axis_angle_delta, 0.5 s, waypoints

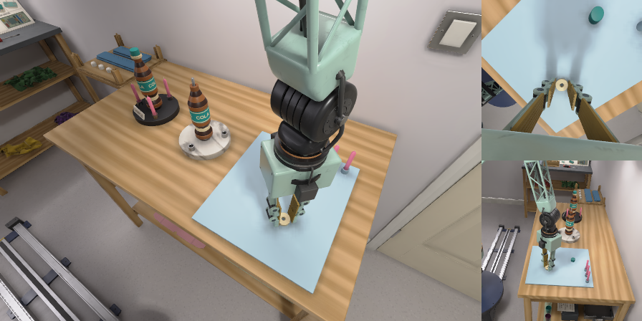R 640 -230 35, 0 0 -100, 71 -71 0, 33. Camera 365 -294 567, 53 36 -76, 53 -85 -3

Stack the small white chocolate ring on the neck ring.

position: 0.1 0.4 3.0; rotation: -0.17 -0.90 -0.40 0.1; gripper: 2.5
